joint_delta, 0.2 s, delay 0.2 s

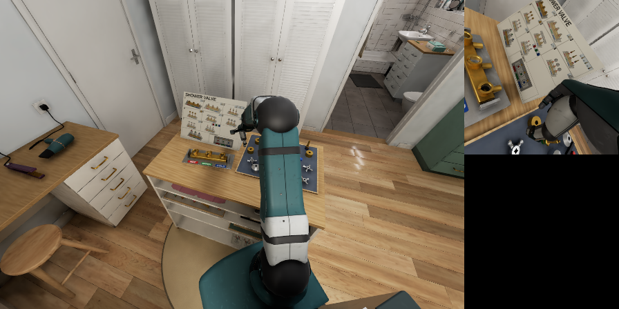R joints 17 39 90 19 -9, 651 -179 137, -10 -6 -99, 98 -18 -9, 26, tips 15 17 125, 15 73 126, 6 43 74. Torso joints 659. Base. Head -21 46. Camera -10 144 774, 66 -25 -71, -37 -93 -1

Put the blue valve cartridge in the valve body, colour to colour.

R585521469510513488t500508500i501487499m500500499 B500500500
